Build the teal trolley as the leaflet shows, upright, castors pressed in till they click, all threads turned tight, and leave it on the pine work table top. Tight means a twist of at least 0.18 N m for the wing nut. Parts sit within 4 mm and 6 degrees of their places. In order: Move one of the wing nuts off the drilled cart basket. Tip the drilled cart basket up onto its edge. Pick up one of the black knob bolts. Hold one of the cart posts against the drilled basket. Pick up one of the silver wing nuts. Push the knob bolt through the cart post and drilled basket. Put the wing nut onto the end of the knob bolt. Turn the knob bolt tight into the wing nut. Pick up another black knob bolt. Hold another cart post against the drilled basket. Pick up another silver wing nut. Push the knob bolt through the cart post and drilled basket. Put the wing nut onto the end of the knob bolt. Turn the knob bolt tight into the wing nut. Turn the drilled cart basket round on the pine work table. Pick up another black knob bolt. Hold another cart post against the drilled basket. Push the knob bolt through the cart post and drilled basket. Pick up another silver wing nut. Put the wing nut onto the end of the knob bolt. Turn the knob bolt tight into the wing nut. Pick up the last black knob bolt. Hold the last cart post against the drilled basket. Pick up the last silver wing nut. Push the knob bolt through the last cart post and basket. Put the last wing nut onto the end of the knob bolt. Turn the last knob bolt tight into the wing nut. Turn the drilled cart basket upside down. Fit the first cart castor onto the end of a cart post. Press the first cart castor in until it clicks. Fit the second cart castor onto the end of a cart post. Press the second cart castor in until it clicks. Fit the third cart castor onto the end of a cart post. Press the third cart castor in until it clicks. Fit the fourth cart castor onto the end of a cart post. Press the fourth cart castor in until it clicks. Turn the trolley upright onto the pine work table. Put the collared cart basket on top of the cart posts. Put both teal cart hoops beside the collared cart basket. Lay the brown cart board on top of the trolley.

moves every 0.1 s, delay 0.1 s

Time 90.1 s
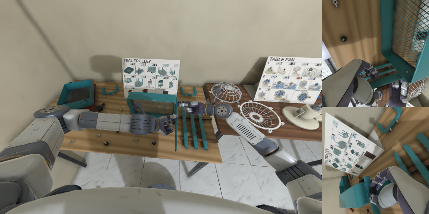C550 R527616350400501508506571571014t515531624i524560625m506560625r490543556l478542551e615605257 L517615324587514548518402496034t514478624i524429625m506428625r490459565l479461558e401585301 E505549

Lr500500501
L498500499l500500501
L496499498
L491498495
L486498492e486494493
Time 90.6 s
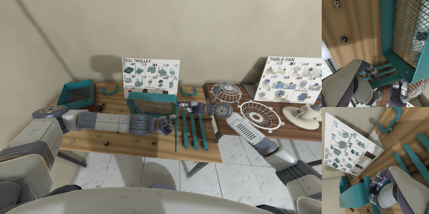C550 R527616350400501508506571571014t515531624i524560625m506560625r490543556l478542551e615605257 L515615323587514548518402497034t514478624i524429625m506429625r490459566l479461560e399584300 E505549

L483498491e483493491
L482497490e481494489
L484497492e484496489
L489498494e488497492
L494499497e494498496
